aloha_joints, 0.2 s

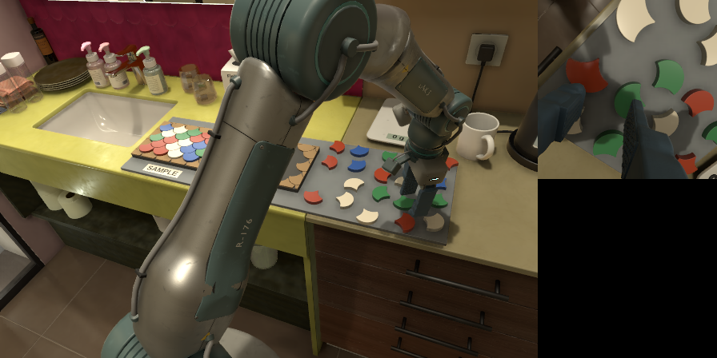R joints 25 33 100 14 41 25, 574 -211 881, 16 10 -98, 85 49 19, 43. Torso joints 109. Base. Camera -76 -242 1500, 65 37 -67, 40 -91 -12
[0.438, 0.573, 1.754, 0.244, 0.721, 0.431, 0.48, 0.109, 0.000, 0.000, 0.000]

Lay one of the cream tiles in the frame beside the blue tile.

[0.514, 0.608, 1.708, 0.247, 0.761, 0.244, 0.48, 0.109, 0.000, 0.000, 0.000]
